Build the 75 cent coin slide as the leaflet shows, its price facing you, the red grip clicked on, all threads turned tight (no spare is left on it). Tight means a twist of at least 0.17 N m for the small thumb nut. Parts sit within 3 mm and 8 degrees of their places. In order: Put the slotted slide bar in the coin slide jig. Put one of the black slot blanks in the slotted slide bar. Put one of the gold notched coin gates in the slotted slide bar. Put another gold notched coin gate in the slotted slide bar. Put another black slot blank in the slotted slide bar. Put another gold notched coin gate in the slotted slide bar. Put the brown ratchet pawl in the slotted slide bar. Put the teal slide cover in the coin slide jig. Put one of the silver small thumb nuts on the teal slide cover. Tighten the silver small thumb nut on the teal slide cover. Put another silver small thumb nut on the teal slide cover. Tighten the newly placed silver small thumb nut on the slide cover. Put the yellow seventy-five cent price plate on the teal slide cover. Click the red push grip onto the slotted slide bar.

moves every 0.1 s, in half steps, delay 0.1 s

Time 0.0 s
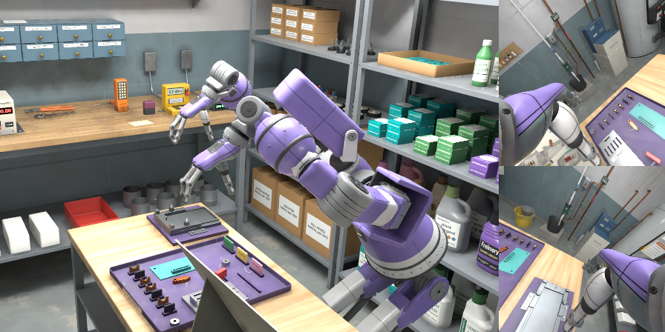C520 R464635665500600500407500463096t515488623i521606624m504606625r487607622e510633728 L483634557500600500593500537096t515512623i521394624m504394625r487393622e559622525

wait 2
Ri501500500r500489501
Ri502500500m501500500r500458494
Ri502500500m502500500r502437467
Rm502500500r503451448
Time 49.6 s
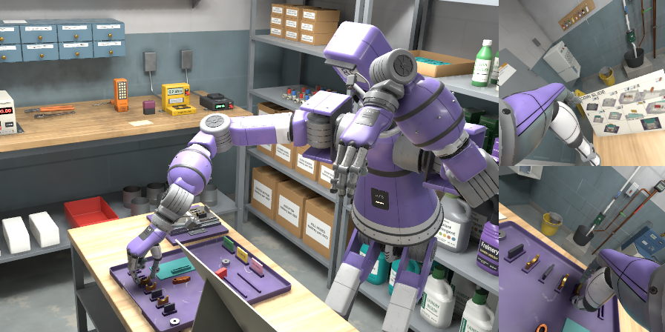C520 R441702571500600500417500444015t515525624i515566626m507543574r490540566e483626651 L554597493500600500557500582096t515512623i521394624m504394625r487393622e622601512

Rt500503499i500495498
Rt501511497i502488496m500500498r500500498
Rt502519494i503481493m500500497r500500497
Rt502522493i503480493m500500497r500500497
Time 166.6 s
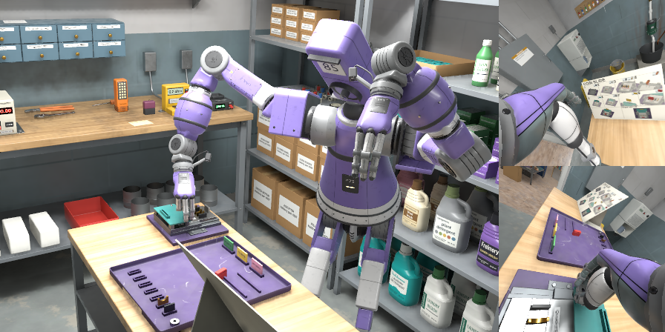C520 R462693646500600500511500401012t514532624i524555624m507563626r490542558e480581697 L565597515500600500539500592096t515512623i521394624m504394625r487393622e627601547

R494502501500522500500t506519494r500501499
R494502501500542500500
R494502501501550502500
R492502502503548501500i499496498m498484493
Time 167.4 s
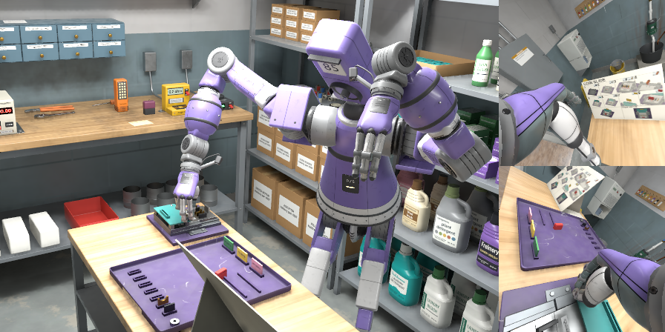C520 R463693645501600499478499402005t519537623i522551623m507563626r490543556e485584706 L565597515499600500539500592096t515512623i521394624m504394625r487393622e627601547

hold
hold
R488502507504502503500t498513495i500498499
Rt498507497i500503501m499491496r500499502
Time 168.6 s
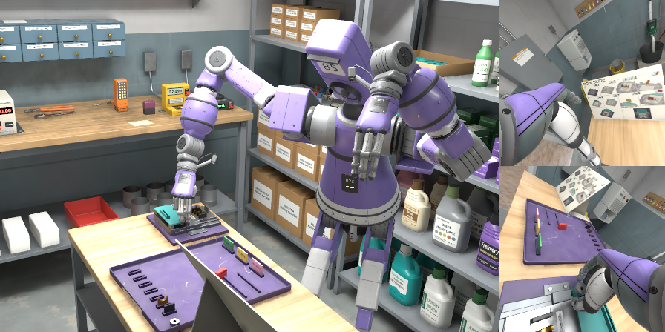C520 R461693646499600500498500400030t515525624i524568626m506572625r490540566e481581698 L565597515500600500539500592096t515512623i521394624m504394625r487393622e627601547

R502502499501418497500t500504500i500494500
R500502500501436497500t500504500i500494500
R498502501500464500500t499498500i500494500
Ri500494500
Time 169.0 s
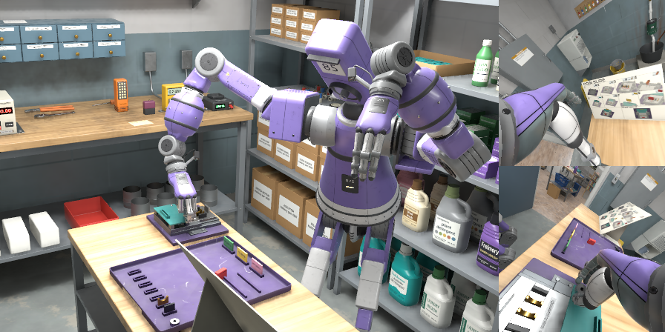C520 R461693646500600500546500411023t516530625i524561626m506573626r490540566e476582689 L564597515500600500539500592096t515512623i521394624m504394625r487393622e627601547

hold
Rt499508498i499496498m500496498r500500499
Rt501516496i498493497m500492498r500500497
Rt502522493i498490495m500490497
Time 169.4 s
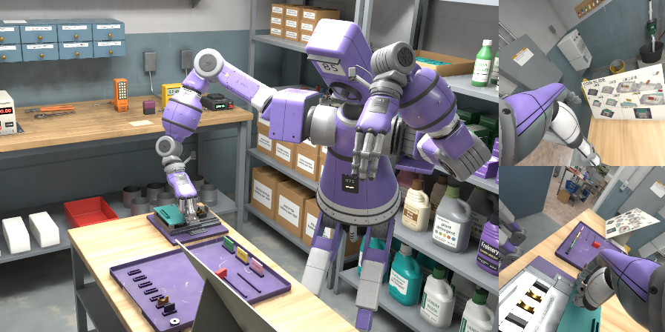C520 R461693646500600500551500414019t515530624i524558626m506570625r490540565e475582689 L565597515500600500539500592096t515512623i521394624m504394625r487393622e627601547

R499502498499504498500t502519494i498489496r500500497
R501502497499524498500t502518494i497487495m500495498r500500497
R501500497500546500500t502518494m500496499
R500500496498558501500r500500497
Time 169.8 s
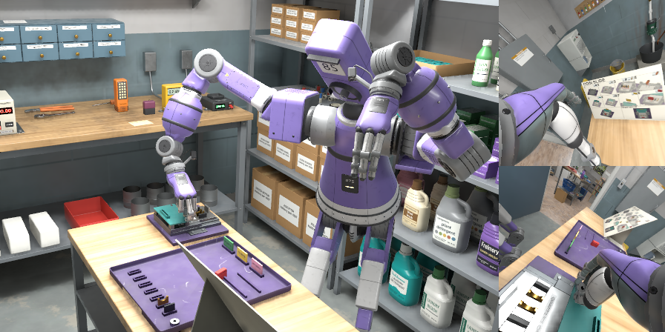C520 R461693647501600500545500411014t514533623i524558625m506565623r490540562e476582690 L564597515500600500539500592096t515512623i521394624m504394625r487393622e627601547

R500502496498556501500
R498502497500538500500t505520494m500495499r500501497
R496502497500516500500
Rt507519494m499493498r500501498
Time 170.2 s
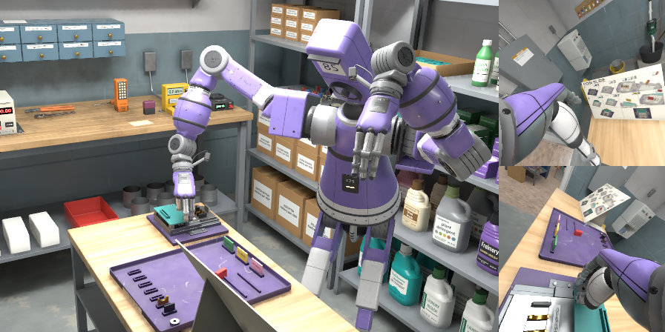C520 R462693647500600501511501401011t512534623i524556625m507565624r490541558e480581696 L565597516500600500539500592096t515512623i521394624m504394625r487393622e627601547

hold
R495502496498504501500t508519493i498489496r500501499
R495502496498520501500
R495502496500538500500
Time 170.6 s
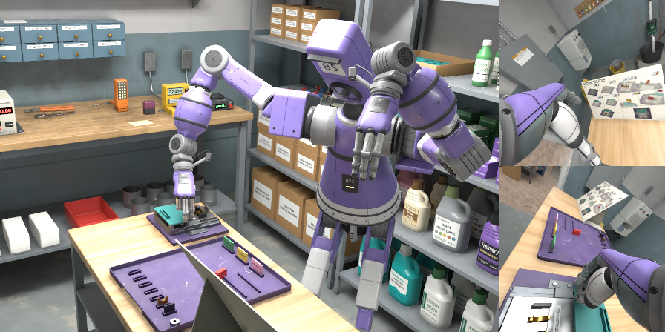C520 R462693647500600500509500400011t512534624i524555625m506564624r490542556e480581697 L565597516500600500539500592096t515512623i521394624m504394625r487393622e627601547

R495500496500548500500
R494500497498546501500
R494500497498532501500t508519493i498493497m500493497r500501499
hold
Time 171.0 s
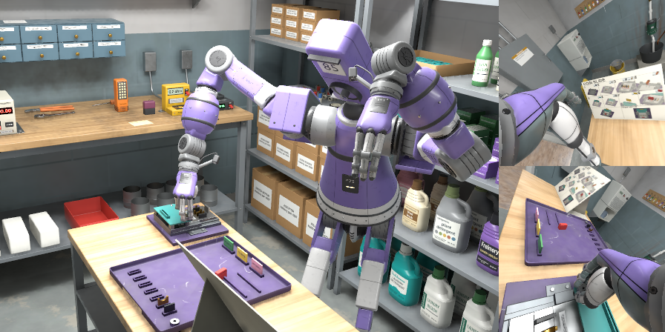C520 R462693646500600500479500402010t513534623i524552624m506565624r490542556e485584706 L565597515500600500539500592096t515512623i521394624m504394625r487393622e627601547

hold
Ri498495498m499491496
R492500498500506500500
R492500498501522502500
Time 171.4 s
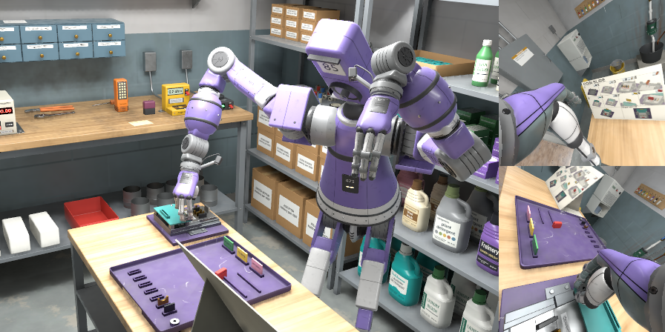C520 R462693646500600500476500403010t513534623i524552624m506565624r490543555e485584707 L565597515500600500539500592096t515512623i521394624m504394625r487393622e627601547

R492500498501540502500t510520493
R493500499498548501500
R493500499498546501500e535558558
R490498503501530502500t500514495i498494498m499489496
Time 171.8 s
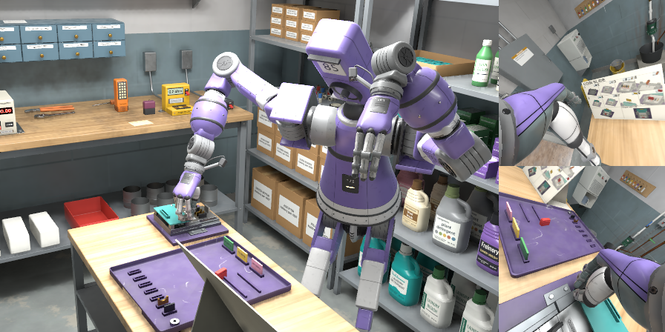C520 R463693646501600499453500412004t521539623i523551624m506565623r490543555e492594718 L565597515500600500539500592096t515512623i521394624m504394625r487393622e627601547

R490498503501516502500
Rt496514494i498493497m500493498
Ri498492497m500493498
R491498509t496515494
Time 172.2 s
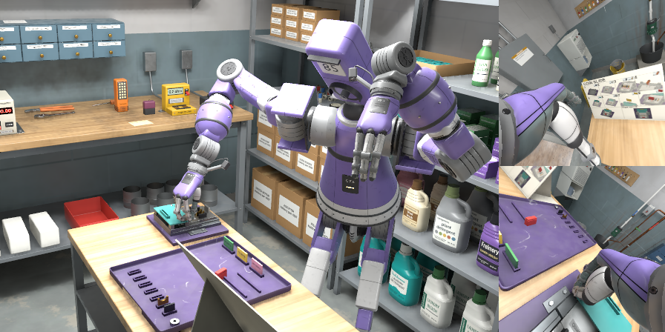C520 R462693645500600499444500417002t522541622i523551624m506564624r490543555e492596720 L565597515500600500539500592096t515512623i521394624m504394625r487393622e627601547

R490490508
R490480508
R490474508t496515494i498490496m500491497
R492474507t496514494i498490496m500492497
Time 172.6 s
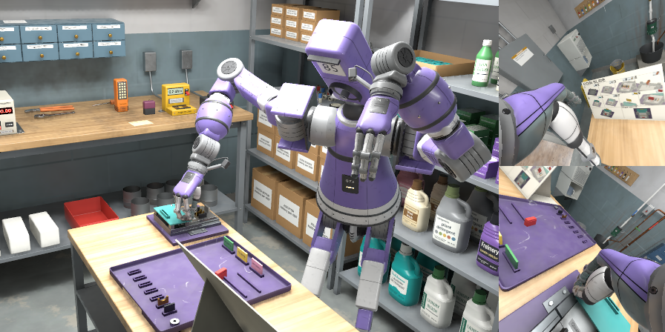C520 R462691645500600499444499417000t522542622i523552625m506563624r490543555e493593719 L565597515500600500539500592096t515512623i521394624m504394625r487393622e627601547

R494484506t495506497i499497498m500498499r500499503
Rt497491501i501508500m500508502r500497506
Rt497481502i502517500m500513503r500499506
R500500500t498481503i501515501r500498507
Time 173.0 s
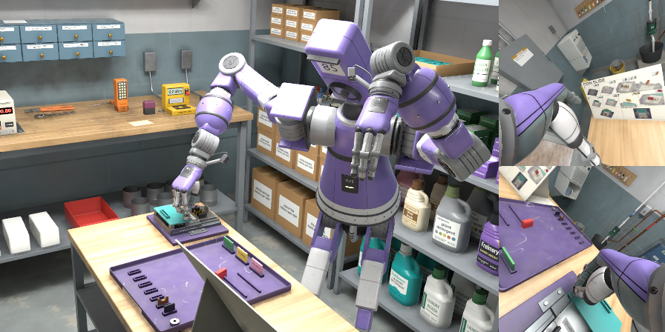C520 R461688646500600500444500417005t517539622i524556625m506563623r490541560e494591719 L564597515500600500539500592096t515512623i521394624m504394625r487393622e627601547

Ri500511501r500499505
Rm500502501
Ri499502500
hold
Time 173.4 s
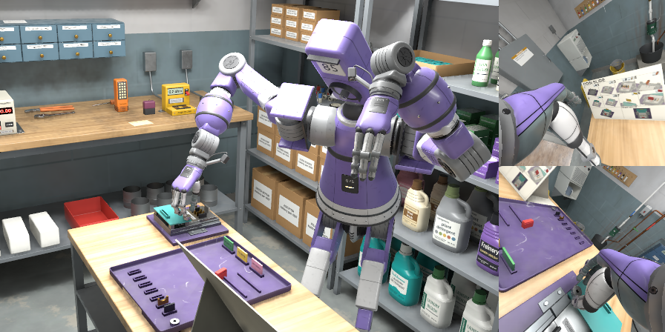C520 R461688646500600500444500417033t515523625i524571626m506571626r490540566e494591719 L564597515500600500539500592096t515512623i521394624m504394625r487393622e627601547

hold
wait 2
R501492481
R503484455500504500500
R503490418502508499500
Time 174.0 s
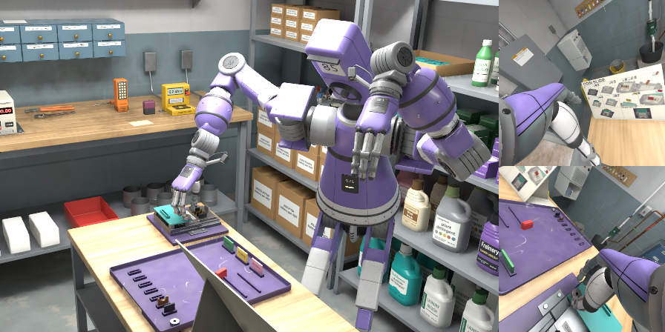C520 R461687644500600500443499418033t515523625i523571626m506571626r490540566e494591719 L565597516500600500539500592096t515512623i521394624m504394625r487393622e627601547

R503500391500510500500
R505506376500512500500
R504506372500512500500
R506508375500512500500
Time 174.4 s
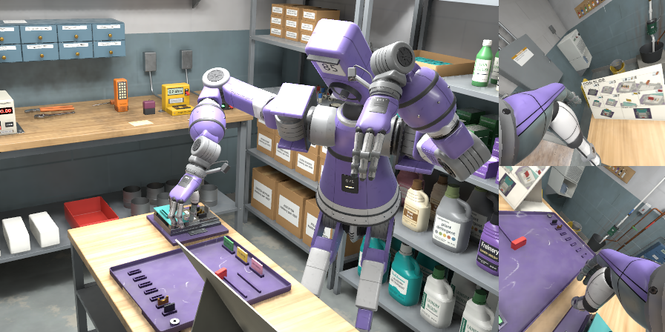C520 R462687621500600500437500422033t515523625i523571626m506571626r490540566e480602710 L564597515500600500539500592096t515512623i521394624m504394625r487393622e627601547

R505508374498512501500
R504508372498512501500
R505508374499512503500
R507508373501512502500e471558370
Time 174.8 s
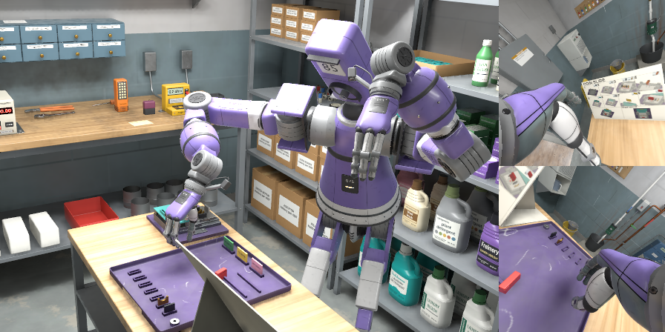C520 R463689595501600500431500428033t515523625i523571626m506571626r490540566e466618688 L564597515500600500539500592096t515512623i521394624m504394625r487393622e627601547

R507508373500510500500e485552371
R504508372498510501500e497542371
R506512375498512501500
R505508376499512503500
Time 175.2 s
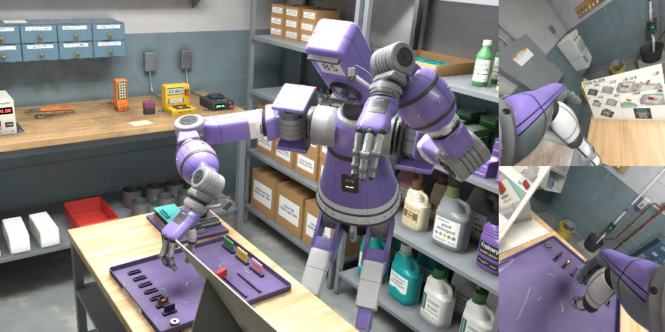C520 R464691565501600500424501435033t515523625i523571626m506571626r490540566e463631654 L564597515500600500539500592096t515512623i521394624m504394625r487393622e627601547

R505510374500512500500
R505512376500512500500
R505514381498510501500e550516383
R504516400497508504500e550510404
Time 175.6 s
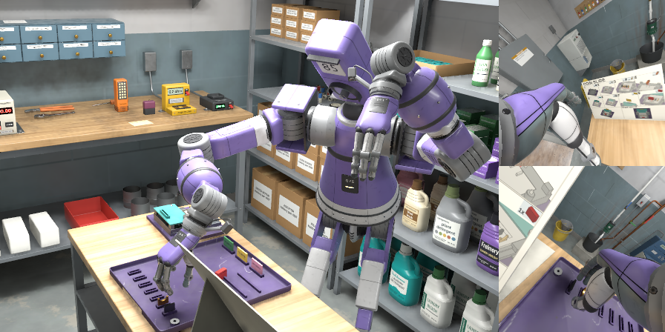C520 R466693539501600501419502441033t515523625i523571626m506571626r490540566e471636628 L564597515500600500539500592096t515512623i521394624m504394625r487393622e627601547

R501522424499506503500e546510426
R499530457498504501500e531514457
R497530483
R496522497
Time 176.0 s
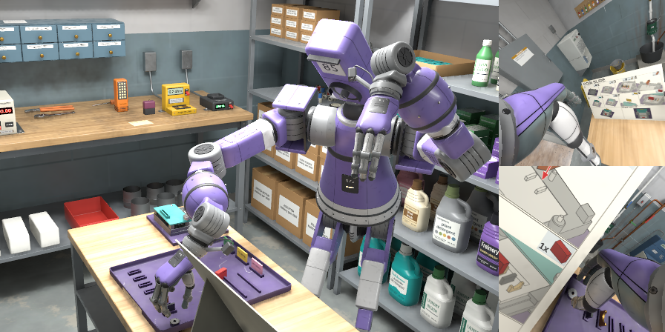C520 R466697528501600500417501444033t515523625i523571626m506571626r490540566e478638618 L565597515500600500539500592096t515512623i521394624m504394625r487393622e627601547

hold
hold
R499502503
hold
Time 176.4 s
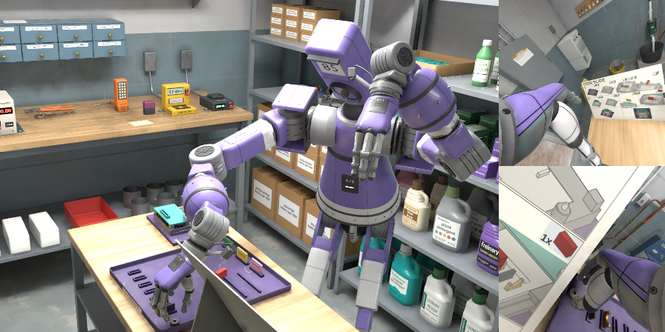C520 R466699528500600500417500444033t515523625i523571626m506571626r490540566e479639617 L565597515500600500539500592096t515512623i521394624m504394625r487393622e627601547

hold
hold
R500512500
R501524502500502500500
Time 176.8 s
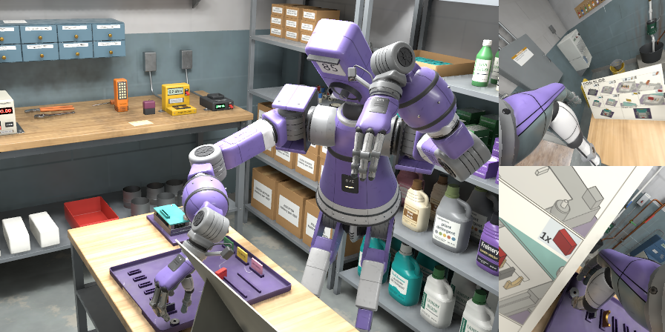C520 R466700528500600500417500444033t515523625i523571626m506571626r490540566e479639617 L564597515500600500539500592096t515512623i521394624m504394625r487393622e627601547

R501526502
R500520500
R499516498
R500514500
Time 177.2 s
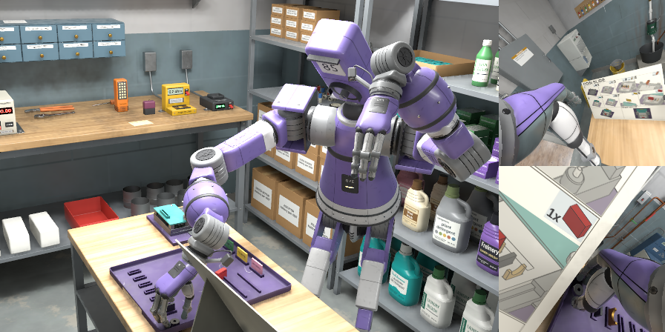C520 R466704529500600500417500445033t515523625i523571626m506571626r490540566e480642617 L564597515500600500539500592096t515512623i521394624m504394625r487393622e627601547

hold
hold
R500500500
Rt500506500i500494500m500494500
hold
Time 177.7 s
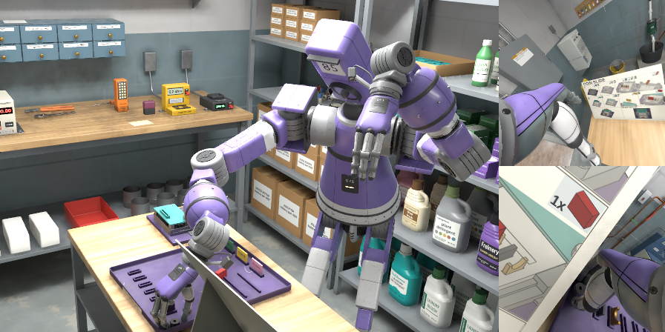C520 R466705529500600500417500445032t515523625i523570626m506570626r490540566e480642617 L564597515500600500539500592096t515512623i521394624m504394625r487393622e627601547

Rt500506500i500494500m500494500
Rt500505500i500494500m500494500
Rt500504500i500494500m500494500
Ri500494500m500494500
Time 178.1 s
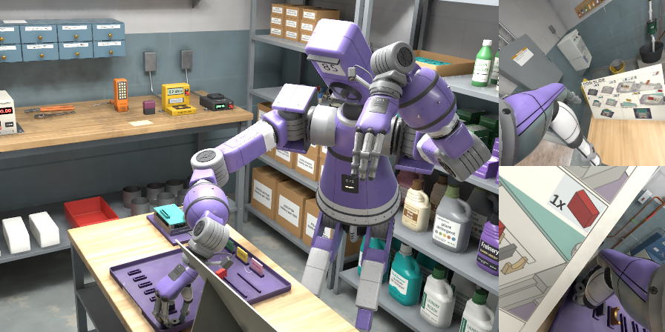C520 R466705529500600500417500445017t515530625i524562626m506562626r490540566e480642617 L564597515500600500539500592096t515512623i521394624m504394625r487393622e627601547

Rt500505499i500498499m500498499
Rt501512496i499496498m500497497r500501498
Rt501518494i499494497m500494496r500500497
Ri499493497r500500497
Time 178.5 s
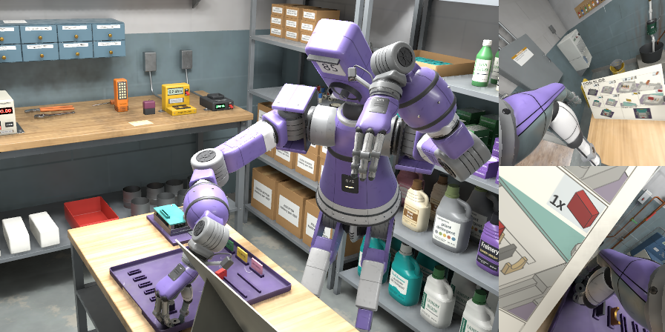C520 R466705529500600500417500445015t515532624i524561626m506561625r490541564e480642617 L564597515500600500539500592096t515512623i521394624m504394625r487393622e627601547

Ri498491497m500492497r500500497
Rr500500497
Rt502515496
Rr500501497
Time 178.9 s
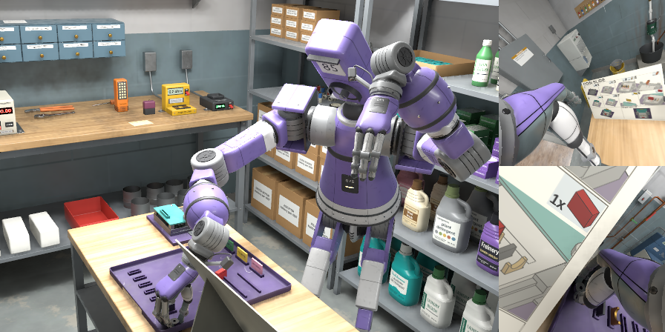C520 R466705529500600500417500445014t515533624i524561625m506561625r490540560e480642617 L564597515500600500539500592096t515512623i521394624m504394625r487393622e627601547

hold
R500492500
R500476500t502515495r500501498
R498456513500492500500
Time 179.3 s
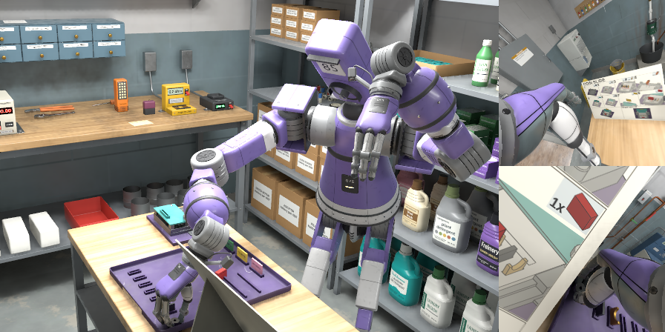C520 R466704529500600500417500445014t515532624i524561625m506561625r490541558e480642617 L564597515500600500539500592096t515512623i521394624m504394625r487393622e627601547

R494438535500480500500
R487442567501462502500e439462589
R484456598500442500500
R483478617502432499500
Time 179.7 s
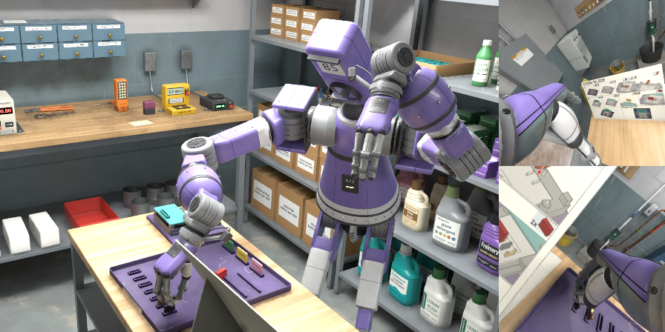C520 R464692541499600499434499425014t515532624i524561625m506561625r490542556e469635634 L565597515500600500539500592096t515512623i521394624m504394625r487393622e627601547

R481488627502426499500
R483492626502426499500
R481494627501424497500
R482494624501426497500
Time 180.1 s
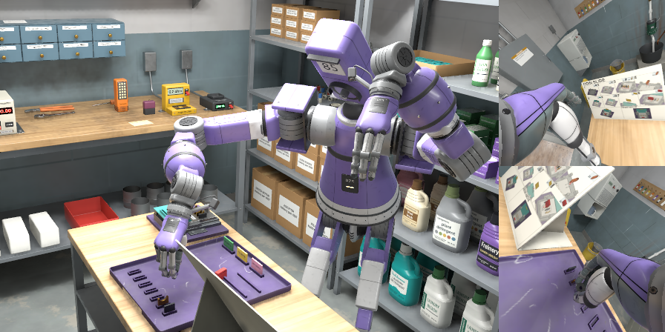C520 R461690567499600500480500402014t515532624i524561625m506561625r490542556e462627664 L564597515500600500539500592096t515512623i521394624m504394625r487393622e627601547

R481494618501430497500
R481494618502432499500
R482494615501432497500
R482494620501428497500
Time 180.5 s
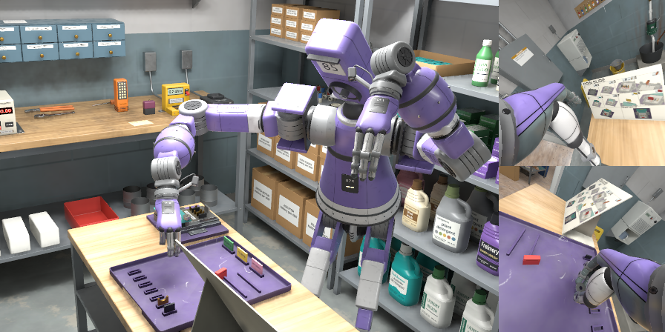C520 R457689591499600501528501404014t515532624i524561625m506561625r490542556e464620682 L564597515500600500539500592096t515512623i521394624m504394625r487393622e627601547

R482492620499428498500
R480492621499428498500t503515495r500501499
R480494625502426499500
R482496624502426499500
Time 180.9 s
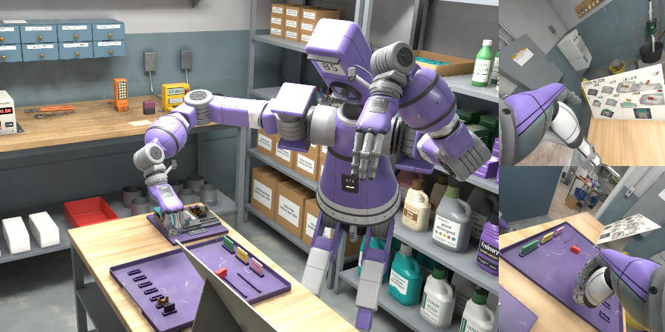C520 R454687613499600499568500426014t516532624i524561625m506561625r490543556e467616689 L564597515500600500539500592096t515512623i521394624m504394625r487393622e627601547

R480494625502426499500e507496521
R480494625502426499500
R482494624502426499500
R481494627503426498500
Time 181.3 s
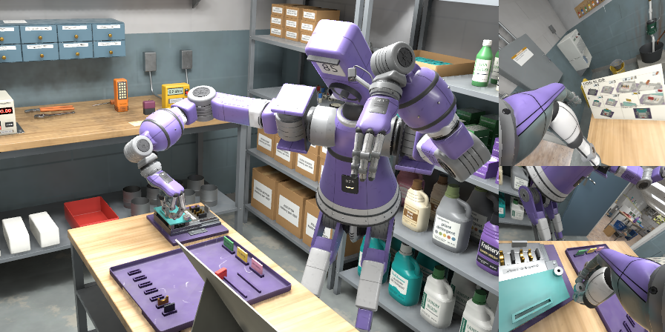C520 R450686642499600499597500477014t516532624i524561625m506561625r490543555e470613696 L564597515500600500539500592096t515512623i521394624m504394625r487393622e627601547

R481496623504428500500
R482498615503432501500
R484500598502442499500
R489506575502456499500e510496517
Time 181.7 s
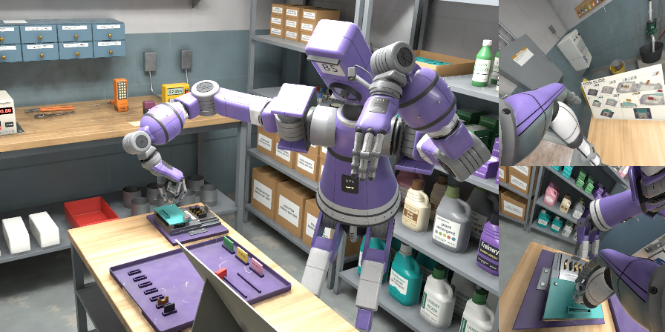C520 R446685665500600499597500523014t516532624i524561625m506561625r490543555e472610700 L564597515500600500539500592096t515512623i521394624m504394625r487393622e627601547

R492518548503472501500
R496522523503486501500
hold
R498504501
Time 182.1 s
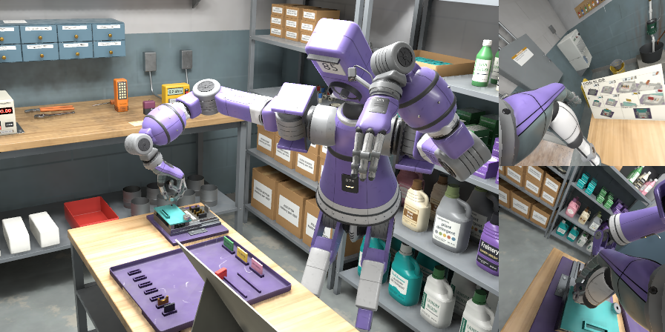C520 R445688671500600500593500536014t516532624i524561625m506561625r490543555e473610701 L564597515500600500539500592096t515512623i521394624m504394625r487393622e627601547

hold
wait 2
R501508497
R503518496498500501500t501515495
R503518496
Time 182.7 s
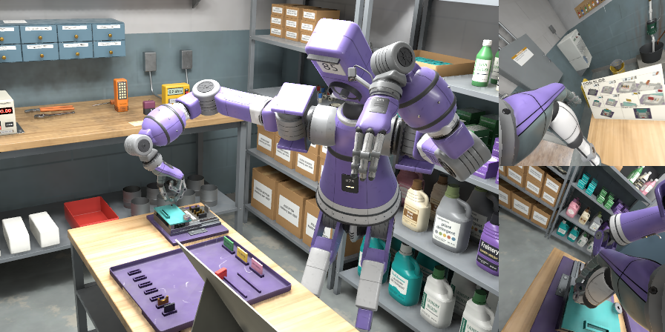C520 R445690671500600500593500536014t516532624i524561625m506561625r490543555e472611700 L565597515500600500539500592096t515512623i521394624m504394625r487393622e627601547

R501512497
R500506500
R500502500500504500500
R500502500500526500500
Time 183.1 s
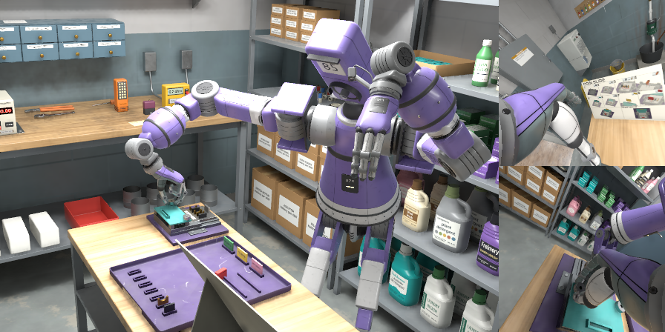C520 R445692671500600499593501536014t516532624i524561625m506560625r490543555e472611700 L565597515500600500539500592096t515512623i521394624m504394625r487393622e627601547

R500502500500554500500
R500502500500586500500
R501502502500606500500
R501502502500620500500
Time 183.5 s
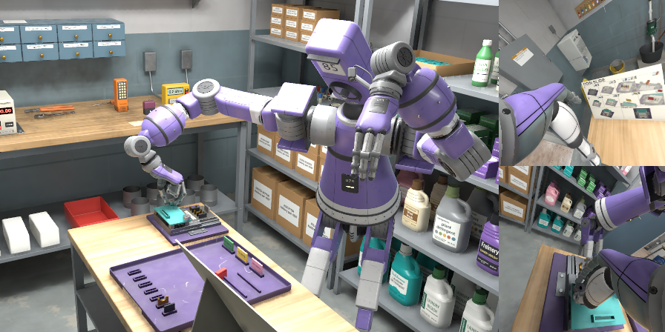C520 R445692671500600500600500502014t515532624i524561625m506560625r490543555e473610702 L564597515500600500539500592096t515512623i521394624m504394625r487393622e627601547

R499502503498620501500e545480557
R499502503498622501500
R499502503498622501500e571492575
R499502503500622500500e582502578
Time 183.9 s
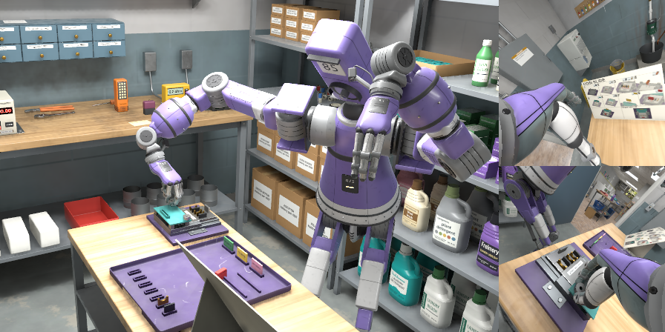C520 R445692671499600501560501420014t514532624i524560625m506560625r490543555e485605716 L565597515500600500539500592096t515512623i521394624m504394625r487393622e627601547

R501502502498624501500e588498572
R501502502498622501500
R501502502498620501500
R501502502498602501500
